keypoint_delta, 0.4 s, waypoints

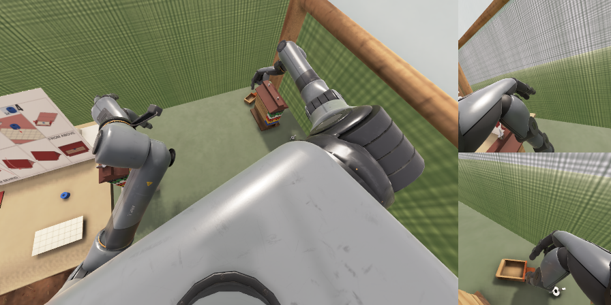R 148 599 652, -33 87 -37, -56 13 82, 13, tips 17 26 124, 25 67 125, 6 44 74, -13 40 67. L -291 360 294, -11 82 56, 78 42 -46, 96, tips 17 13 122, 29 -106 123, 6 -107 125, -18 -107 121. Base. Camera 642, 0 91 42, 100 0 0

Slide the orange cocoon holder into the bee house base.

R501530499496500507505498494t500506501i500494501m500500501r500500500 L500500500i500500500m500500500 B500500500
